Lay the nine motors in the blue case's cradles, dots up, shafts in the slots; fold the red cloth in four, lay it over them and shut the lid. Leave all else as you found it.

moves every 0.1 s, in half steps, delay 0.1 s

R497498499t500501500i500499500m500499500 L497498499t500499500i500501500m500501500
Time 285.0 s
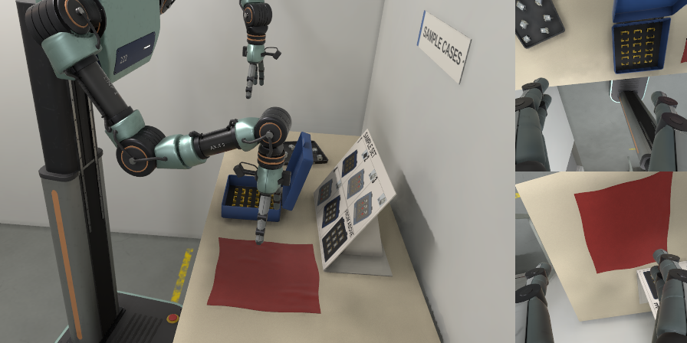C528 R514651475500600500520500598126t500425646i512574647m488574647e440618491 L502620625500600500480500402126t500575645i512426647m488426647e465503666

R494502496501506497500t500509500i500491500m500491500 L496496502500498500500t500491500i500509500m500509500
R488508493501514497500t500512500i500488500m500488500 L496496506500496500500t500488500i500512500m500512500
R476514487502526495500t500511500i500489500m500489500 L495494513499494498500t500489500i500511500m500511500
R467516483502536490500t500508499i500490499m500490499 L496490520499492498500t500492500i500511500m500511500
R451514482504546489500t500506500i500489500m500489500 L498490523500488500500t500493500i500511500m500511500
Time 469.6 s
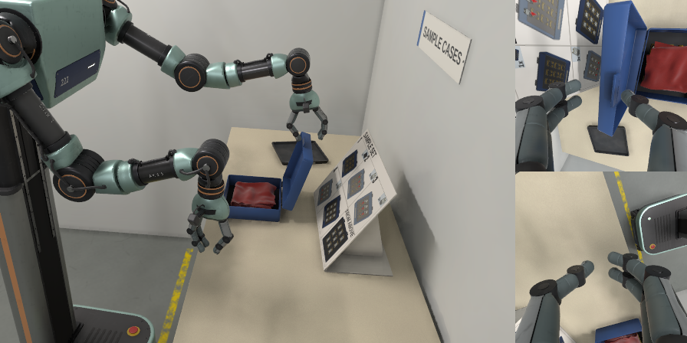C528 R482671474499600500408500538017t500482646i512517647m488517647e405632483 L548643584524597499403524504051t500535646i512466647m488467647e455600592

hold
hold
L497500499
hold
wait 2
L496510500
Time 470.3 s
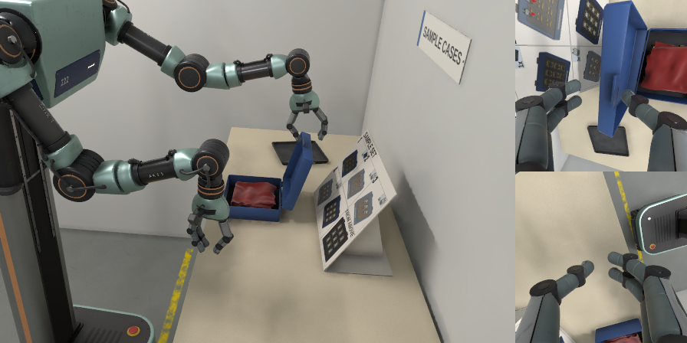C528 R482671474499600500408500538017t500482646i512517647m488517647e405632483 L548643584524597499403524504051t500535646i512466647m488467647e455600592

L494526501501500502500
L489542501500500504500
L485544501500500504500
L467536501
L445518503
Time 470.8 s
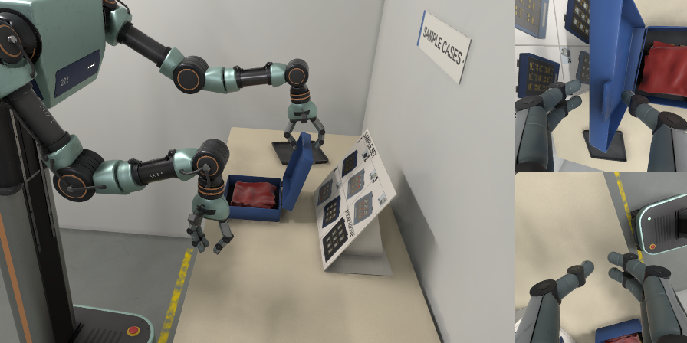C528 R482671474499600500408500538017t500482646i512517647m488517647e405632483 L546652584521598499402521504051t500535646i512466647m488467647e454601592

L428498502500498496500
L417484503499498494500
L410488502499500489500
L408498503499500485500
L406508504499498480500
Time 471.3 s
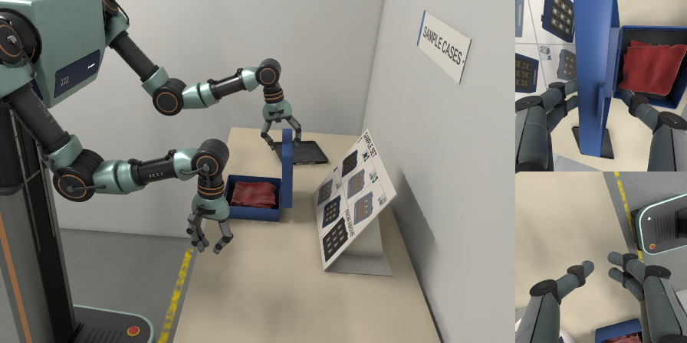C528 R481671474499600500408499538017t500482646i512517647m488517647e405632483 L526651585528596499404528504052t500535646i512466647m488466647e438621594

L408514503499498480500
L411524504498498479500
L417536503498500479500
L421548503498500479500
L428554502498498479500
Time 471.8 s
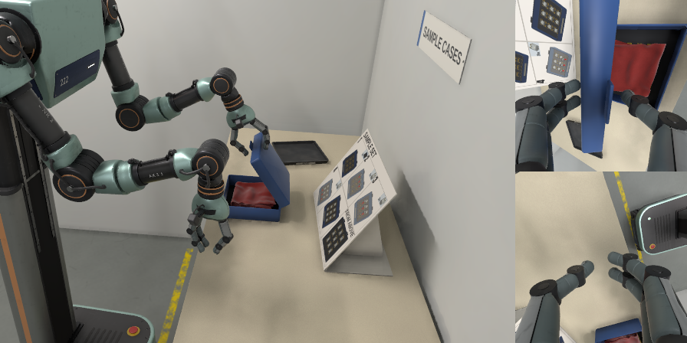C528 R482671474499600500408499538017t500482646i512517647m488517647e405632483 L504658586546589498411546502052t500535646i512466647m488466647e408637597

L434560502499498480500
L438568502499498480500
L447572502499498480500
L453574501499498480500
L464570500498498483500
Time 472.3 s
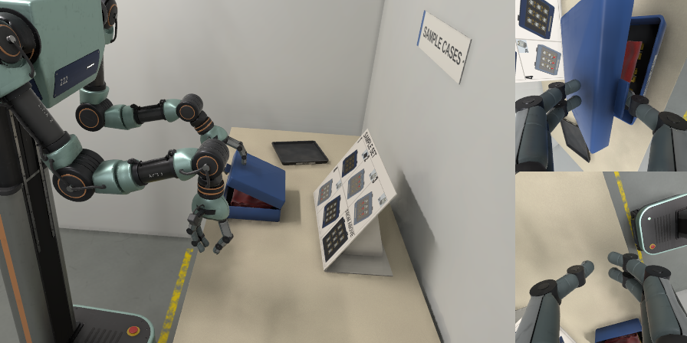C528 R481670474499600500408500538017t500482646i512517647m488517647e405632483 L489675586562579498421562500052t500535646i512466647m488466647e377640598

L471564501499498485500
L482550500498498487500
L487542500500500491500
L491530500500500496500
L494518501t500499500
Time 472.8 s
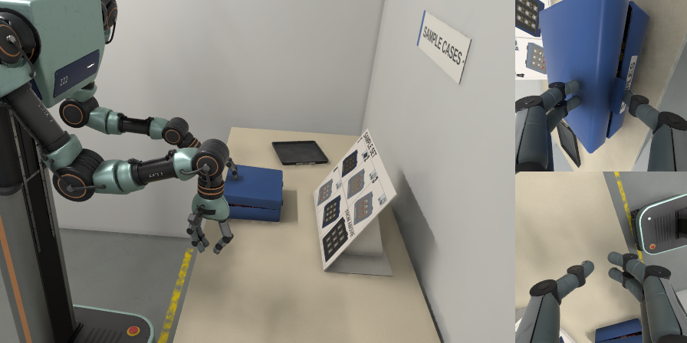C528 R482671474499600500408500538017t500482646i512517647m488517647e405632483 L483690586570571498429570499052t500535646i512466647m488466647e364637597

L498508501499500498500
hold
hold
Lt500498500
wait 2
L500498500
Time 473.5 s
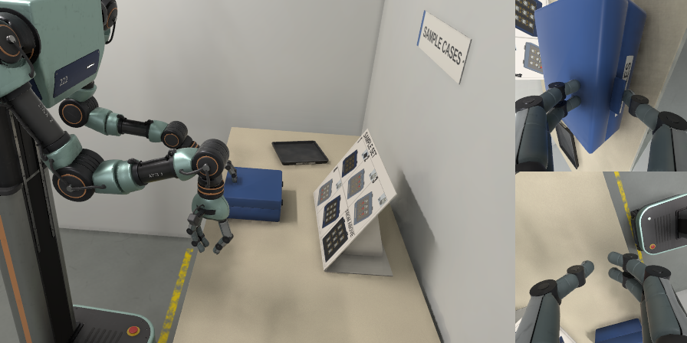C528 R481671474499600500408500538017t500482646i512517647m488517647e405632483 L483691586571571498429571499052t500535646i512466647m488466647e364637598

Lm500501500
Lt500498499i500501500
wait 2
L494498501t500506500i500492500m500493500
L484496504t500517499i500482499m500482499
L469488504t500524499i500478499m500476499
L457478503t500516500i500486500m500485500
L452456502t500506500m500494500
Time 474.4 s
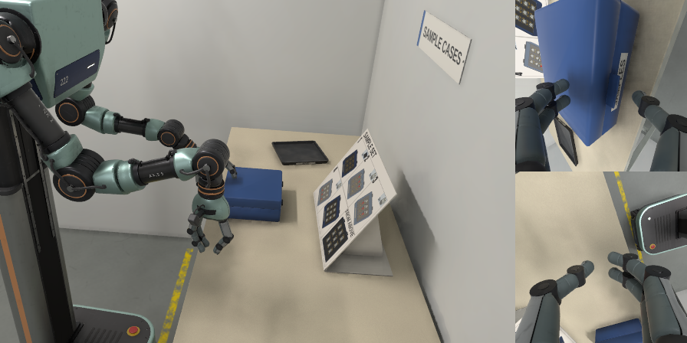C528 R482671474499600500408499538017t500482646i512517647m488517647e405632483 L479690587570571498429570499088t500553645i512449646m488448646e361636598

L455434500
L471416501
L487406500
L496416500
L498428501498502501500
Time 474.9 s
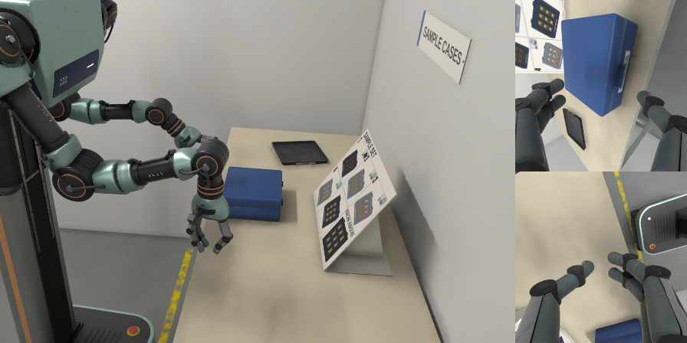C528 R481671474499600500408500538017t500482646i512517647m488517647e405632483 L472670587571571498429571499093t500556645i512445647m488445646e351632596

L500448500
L501460502
L498478501
hold
L497498499499500498500
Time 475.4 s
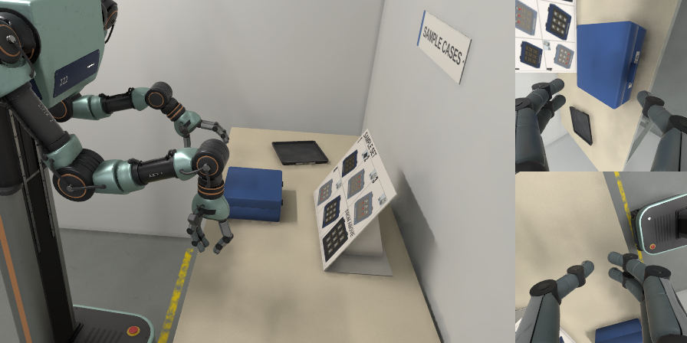C528 R482671474499600500408500538017t500482646i512517647m488517647e405632483 L472660587570571497429570499093t500556645i512445647m488445646e353633596

hold
hold
hold
hold
hold
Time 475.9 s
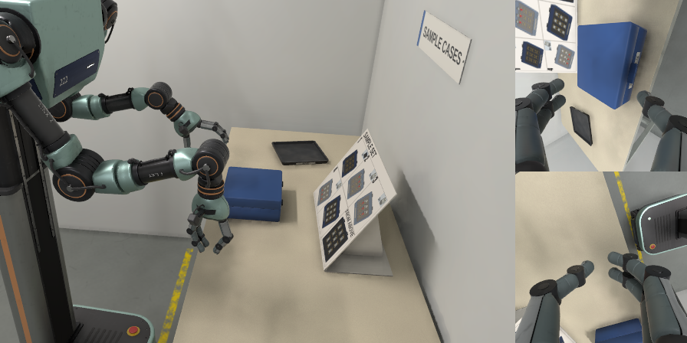C528 R482671474499600500408500538017t500482646i512517647m488517647e405632483 L472660587571571497429571498093t500556645i512445647m488445646e352633597

hold
hold
hold
hold
hold
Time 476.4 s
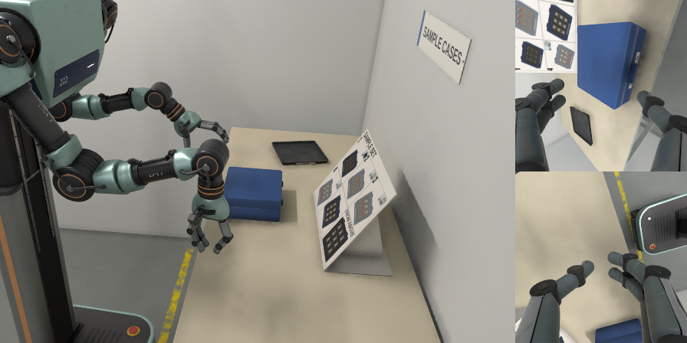C528 R482671474499600500408500538017t500482646i512517647m488517647e405632483 L472660587571571497429571498093t500556645i512445647m488445646e352633597

done
